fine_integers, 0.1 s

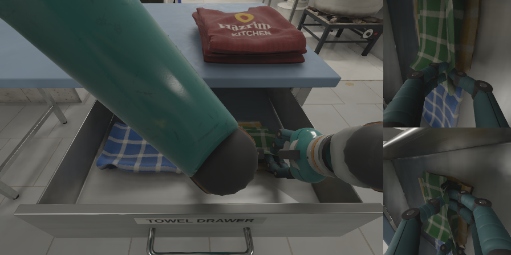R 441 -189 701, 59 6 -80, -80 1 -59, 0, tips 0 -9 145, 12 8 146, -12 7 146. L 439 -37 698, 59 -3 -81, -81 -1 -59, 0, tips 0 9 145, 12 -5 147, -12 -6 147. Base. Head 0 46. Camera 189 0 1048, 70 0 -72, 0 -100 0
44070,-18850,70075,-18399,18309,-5508,18,0,-948,14485,1151,847,14581,-1151,713,14609,43875,-3663,69831,-18751,18649,-6420,0,0,900,14459,1151,-505,14719,-1152,-613,14657,0,0,0,-2,8007

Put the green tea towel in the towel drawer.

43951,-18859,70044,-18667,18544,-5303,1185,0,-1648,14580,1152,1557,14682,-1151,1529,14702,43770,-3613,69933,-18891,18853,-6216,927,0,1547,14549,1152,-1476,14607,-1151,-1477,14646,0,15,0,-2,8002
